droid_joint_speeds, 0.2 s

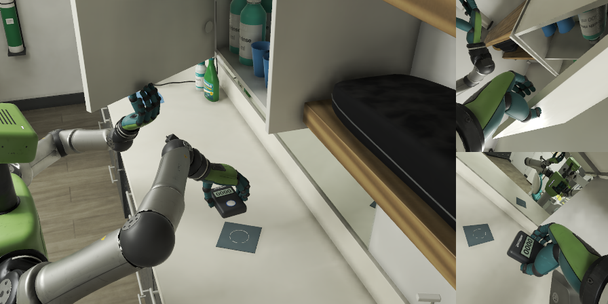R joints 137 32 -117 106 84 -64 77, 568 -99 1243, 14 2 -99, 99 -3 14, 65, tips 15 9 125, 21 89 125, 4 89 125, -12 89 121, -27 86 109. L joints 67 53 -53 125 89 30 171, 442 132 1488, -9 -4 100, -50 87 -1, 39, tips 15 -19 124, 21 -73 125, 4 -73 125, -12 -74 122, -27 -76 109. Camera 70 -1073 2072, 39 75 -53, 89 -46 1

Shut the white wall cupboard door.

[-0.49, -0.08, -0.20, 0.04, -0.57, 0.50, 0.14, 0.48, 0.000, 0.000, 0.000, 0.000, 0.000, 0.000, 0.000, 0.000, 0.000, 0.000, 0.000, 0.000, 0.000, 0.000, 0.000, 0.02, -0.40, -0.04, -0.10, 0.63, -0.04, -1.03, 0.61, 0.000, 0.000, 0.000, 0.000, 0.000, 0.000, 0.000, 0.000, 0.000, 0.000, 0.000, 0.000, 0.000, 0.000, 0.000]
